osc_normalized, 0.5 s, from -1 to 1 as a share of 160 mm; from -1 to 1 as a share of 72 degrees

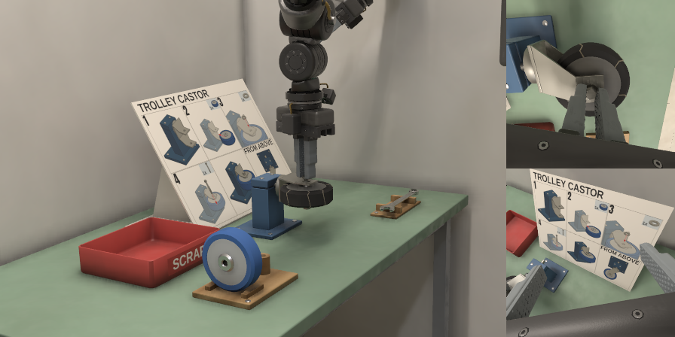R 604 -262 369, 66 39 -63, 54 -84 5, 110. L 504 14 137, 0 0 -100, -92 39 0, 12. Base. Camera -53 1321 472, 44 -87 -22, -89 -45 -4

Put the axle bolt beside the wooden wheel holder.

[0.000, 0.000, 0.000, 0.000, 0.000, 0.000, -1.00, 0.000, -0.006, -0.001, 0.002, -0.002, 0.829, 1.00, 0.000, 0.000, 0.000]
